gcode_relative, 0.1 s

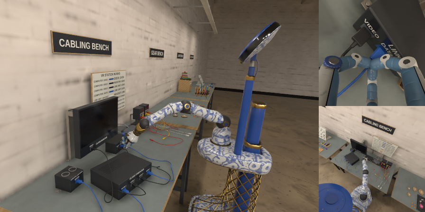R 733 334 43, 60 1 -80, 31 -92 22, 0, tips 0 -9 134, 4 3 131, -8 6 134. Base. Camera 96 1527 702, 30 -92 -24, -95 -32 6

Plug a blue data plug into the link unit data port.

G91 G1 X-3.2 Y0.1 Z-0.2 A0.0 B0.0 C0.0 S18.4
M100 (thumb) 0.0 2.0 -2.9
M100 (index) -3.0 -1.0 -4.0
M100 (middle) 2.0 -1.0 -3.9
